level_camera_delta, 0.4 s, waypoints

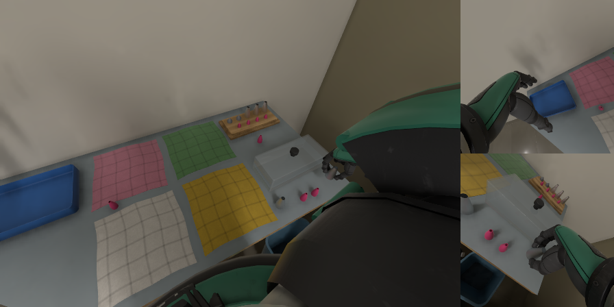R 358 522 358, 0 100 0, -58 0 81, 22, tips 15 27 124, 24 65 125, 6 63 125, -10 43 56, -22 42 51. L -506 217 215, 0 100 0, 58 0 -81, 96, tips 15 12 123, 21 -106 124, 4 -106 125, -13 -107 122, -28 -104 102. Base. Head -36 49. Camera 593, 1 77 64, 100 -2 0

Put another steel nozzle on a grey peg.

R491449519500500499485t501507499i499497499m500497499r500500500l500500500 L501499500500500500500 B499501500
